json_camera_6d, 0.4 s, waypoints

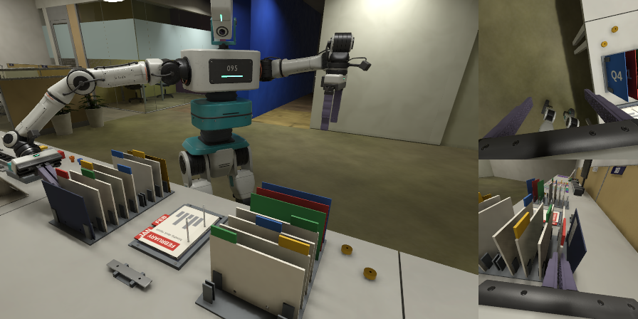R -581 102 825, 74 65 -18, -47 32 -82, 4. L 323 -132 894, -1 93 38, -53 31 -79, 128. Base. Camera 512, 1 -93 -38
{"right": {"position": [-0.581, 0.102, 0.825], "rotation": [0.478, -0.691, -0.542, -0.473, 0.317, -0.822], "gripper": 0.004}, "left": {"position": [0.323, -0.132, 0.894], "rotation": [0.849, 0.208, -0.485, -0.528, 0.314, -0.789], "gripper": 0.128}, "base": [0.000, 0.000, 0.000]}

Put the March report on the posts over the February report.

{"right": {"position": [-0.580, 0.075, 0.814], "rotation": [0.477, -0.688, -0.548, -0.478, 0.320, -0.818], "gripper": 0.000}, "left": {"position": [0.324, -0.131, 0.894], "rotation": [0.844, 0.212, -0.492, -0.535, 0.308, -0.786], "gripper": 0.128}, "base": [0.000, 0.000, 0.000]}
